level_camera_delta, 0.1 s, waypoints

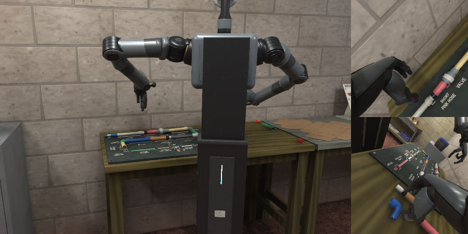R 352 473 1763, 0 100 -1, -93 0 -36, 56, tips 17 10 123, 27 83 125, 6 83 124, -13 40 66. L -197 359 1787, -1 100 0, 4 0 -100, 56, tips 16 -11 123, 27 -83 124, 6 -83 124, -13 -40 67. Base. Camera 543, 0 23 97, 100 0 0

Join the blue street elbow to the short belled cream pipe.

R515537479500500501485t500508500i500492500m500492500r500501499 L500500500500500500501t501501501i500500500m500500500r500500500 B500500500
